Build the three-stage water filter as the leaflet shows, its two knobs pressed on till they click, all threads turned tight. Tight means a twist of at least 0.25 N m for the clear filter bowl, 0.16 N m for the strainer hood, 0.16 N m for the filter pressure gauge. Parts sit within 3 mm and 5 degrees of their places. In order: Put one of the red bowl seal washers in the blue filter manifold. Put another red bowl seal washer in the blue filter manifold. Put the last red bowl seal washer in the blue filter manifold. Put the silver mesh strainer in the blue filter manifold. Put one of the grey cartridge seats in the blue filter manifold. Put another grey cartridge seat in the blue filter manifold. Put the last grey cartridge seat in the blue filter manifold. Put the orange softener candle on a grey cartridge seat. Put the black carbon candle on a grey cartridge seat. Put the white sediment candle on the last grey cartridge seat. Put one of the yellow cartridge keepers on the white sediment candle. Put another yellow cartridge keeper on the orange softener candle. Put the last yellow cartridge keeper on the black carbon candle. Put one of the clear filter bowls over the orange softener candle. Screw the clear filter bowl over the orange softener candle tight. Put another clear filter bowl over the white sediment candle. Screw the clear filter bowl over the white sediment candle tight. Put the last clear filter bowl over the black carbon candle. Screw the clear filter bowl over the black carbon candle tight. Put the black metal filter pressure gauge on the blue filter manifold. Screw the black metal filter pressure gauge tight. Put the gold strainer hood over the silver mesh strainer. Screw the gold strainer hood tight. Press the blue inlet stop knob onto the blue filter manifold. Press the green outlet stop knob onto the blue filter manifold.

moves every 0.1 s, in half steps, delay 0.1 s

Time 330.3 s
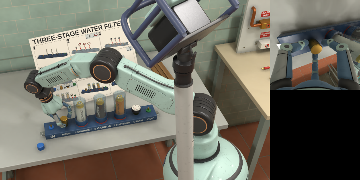C541 R421802544532595508589473463039t500473646i524514647m476514647e476705516

R500498500499504504500t500504500i496497500m504497500
R500500500501508504500t500504500i496497500m504498500
R500500500506516504500t500504500i499500500m505498500
R500500500515548506500t500502501m502499500
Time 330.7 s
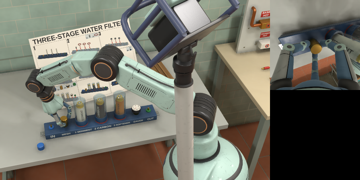C541 R421802544529595507587477456031t500477646i522512647m480512647e477703517

R500500500523582507500t500502499i494497498m504497498
R500502500528596508500t500505497i489494495m507494496
R500502500530598509500t500507496i489494495m508494495
R500500500530598509500t500507497i488495495m508493496
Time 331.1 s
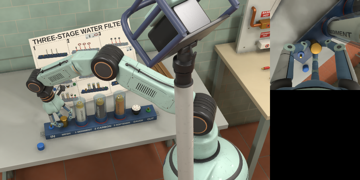C541 R421802544528596507540495409029t500477646i521511646m482512646e477703517

R498500501530600507500t500508497i488495495m508493496
R498500501530600507500t500507497i489497496m506493497
R500500500530598507500t500506498i491498497m505494498
R501500502530598507500t500507497i490498496m506493497
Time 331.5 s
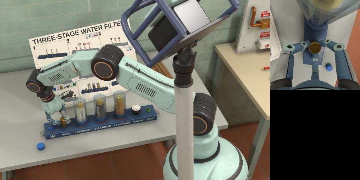C541 R420802544528596507466517407029t500476646i520510646m482511646e477703517

R501500502530598507500t500507497i492499498m504494498
R500500500530598507500m505493498
R500500500532600508500t500508497i492498498m506492497
R500500500532600508500t500507497i494499498m504493497
